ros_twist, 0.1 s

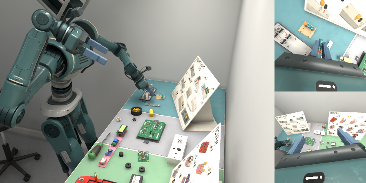R 307 -383 486, 83 13 -55, 17 -98 2, 110. L 459 181 65, 61 11 -78, 23 -97 4, 13. Base. Camera 487 -1135 732, -8 89 -45, 100 9 -1

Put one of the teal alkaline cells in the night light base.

right_twist: {linear: {x: 0.000, y: 0.000, z: 0.000}, angular: {x: 0.00, y: 0.00, z: 0.00}}
right_gripper: {position: 0.110}
left_twist: {linear: {x: -0.018, y: -0.011, z: 0.007}, angular: {x: 0.01, y: 0.04, z: 0.70}}
left_gripper: {position: 0.000}
cmd_vel: {linear: {x: 0.000, y: 0.000}, angular: {z: 0.00}}
